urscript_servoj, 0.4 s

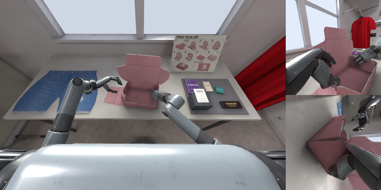R joints -5 33 -38 114 12 -33 -42, 506 -107 39, 66 -13 -74, 24 97 5, 22, tips 16 31 123, 26 71 125, 6 69 124, -14 66 121. L joints -2 31 0 108 90 -63 -24, 505 174 138, -5 -69 -73, -79 47 -39, 46, tips 16 -16 123, 26 -78 125, 6 -78 125, -15 -78 121. Torso joints 668. Base. Camera 118 0 668, 52 0 -85, 0 -100 0
servoj([-0.0866, 0.5746, -0.6685, 1.9822, 0.2055, -0.5760, -0.7295]) # right
rq_move(196) # right
set_thumb([0.016, 0.031, 0.123]) # right
set_index([0.026, 0.071, 0.125]) # right
set_middle([0.006, 0.069, 0.124]) # right
set_ring([-0.014, 0.066, 0.121]) # right
servoj([-0.0313, 0.5331, 0.0047, 1.8884, 1.5665, -1.0979, -0.4215]) # left
rq_move(133) # left
set_thumb([0.016, -0.016, 0.123]) # left
set_index([0.026, -0.078, 0.125]) # left
set_middle([0.006, -0.078, 0.125]) # left
set_ring([-0.015, -0.078, 0.121]) # left
set_torso([0.668])
set_base([0.000, 0.000, 0.0000])

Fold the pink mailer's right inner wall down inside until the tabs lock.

servoj([-0.0857, 0.5734, -0.6691, 1.9768, 0.2036, -0.5746, -0.7301]) # right
rq_move(253) # right
set_thumb([0.019, 0.055, 0.114]) # right
set_index([0.025, 0.056, 0.122]) # right
set_middle([0.006, 0.061, 0.122]) # right
set_ring([-0.014, 0.061, 0.120]) # right
servoj([0.0074, 0.6808, -0.0651, 1.9801, 1.3060, -1.0937, -0.4375]) # left
rq_move(104) # left
set_thumb([0.016, -0.009, 0.123]) # left
set_index([0.027, -0.085, 0.125]) # left
set_middle([0.006, -0.085, 0.125]) # left
set_ring([-0.016, -0.085, 0.121]) # left
set_base([0.000, 0.000, -0.0005])
